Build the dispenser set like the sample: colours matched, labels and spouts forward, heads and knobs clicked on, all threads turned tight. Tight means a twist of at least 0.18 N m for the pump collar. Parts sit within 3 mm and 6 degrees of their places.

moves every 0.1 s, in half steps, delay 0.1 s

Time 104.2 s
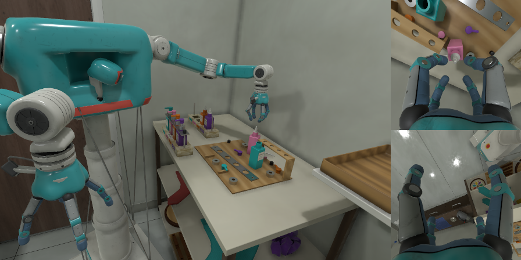C523 R446580328500600500575500566126t500427623i572500623m500572623r428500623e373520323 L581586490499600500400499497042t500528623i528500623m500472623r472500623e524533534

L506518503500538498500
L502510502500520498500
hold
hold
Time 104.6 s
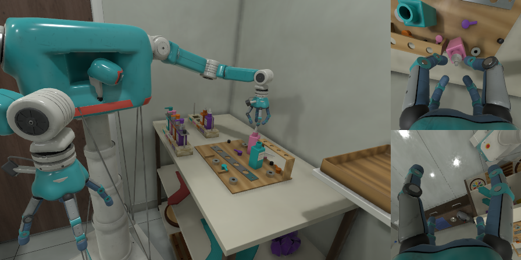C523 R446580328500600500575500566126t500427623i572500623m500572623r428500623e373520323 L581589491500600500401500516042t500528623i528500623m500472623r472500623e524534534

hold
L500506500500500500500
L500516500502500500500
L500530502504500503500
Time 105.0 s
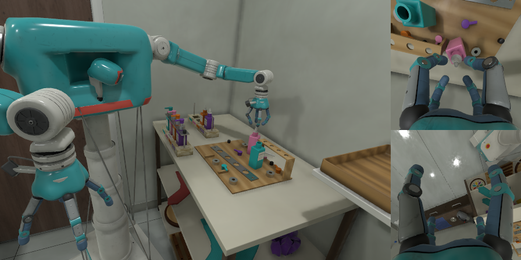C523 R446580328500600500575500566126t500427623i572500623m500572623r428500623e374520323 L582591491500600501401500516042t500528623i528500623m500472623r472500623e524535534

L500540502
L500544502502500500500
L498542502
L500530502
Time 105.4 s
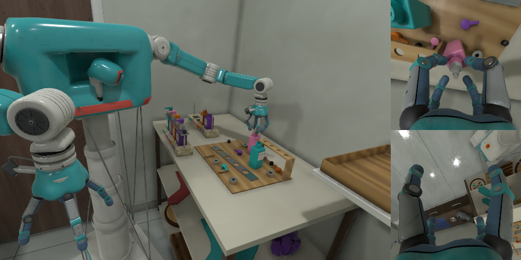C523 R446580328500600500575500566126t500427623i572500623m500572623r428500623e374520323 L581601491499600502401498516042t500528623i528500623m500472623r472500623e523539531

L500516502
hold
hold
hold
